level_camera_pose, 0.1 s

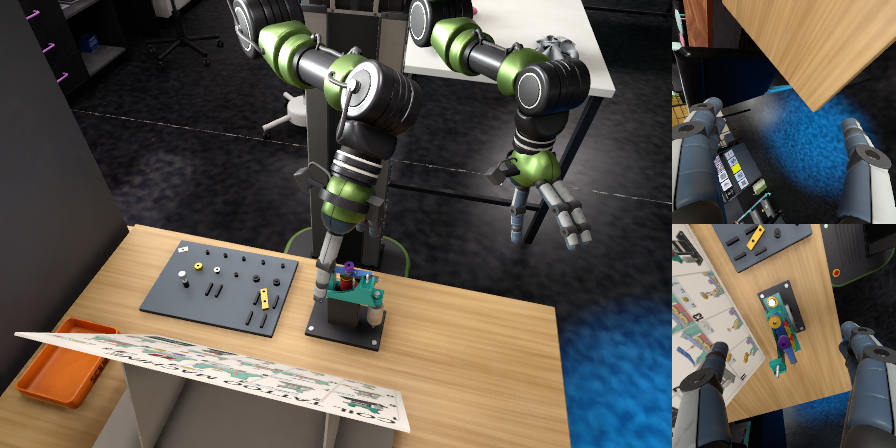R 19 499 416, -1 100 2, 50 -1 86, 126, tips 0 -73 146, 12 69 148, -12 70 148. L 343 525 480, 20 72 -66, -21 69 69, 126, tips 0 75 145, 12 -74 147, -12 -74 147. Base. Camera 1533, 1 72 69, 100 -1 0
R505625354499600502550499586126t500500500i500500500m500500500 L586631370520572434479569569126t500500500i500500500m500500500 B500500500

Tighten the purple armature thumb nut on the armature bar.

R505625354499600502549499587126t500502499i500498499m500498499
